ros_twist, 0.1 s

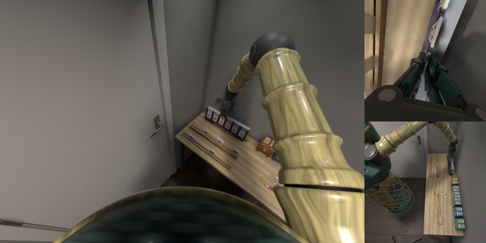R 892 -298 931, 0 0 -100, 76 -65 0, 10. Base. Head 2 48. Camera 129 2 1691, 67 2 -74, 3 -100 0

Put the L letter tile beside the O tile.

twist: {linear: {x: 0.000, y: 0.000, z: 0.000}, angular: {x: 0.00, y: 0.00, z: 0.00}}
gripper: {position: 0.021}
cmd_vel: {linear: {x: 0.000, y: 0.000}, angular: {z: 0.00}}
head: {pan: 0.00, tilt: 0.00}
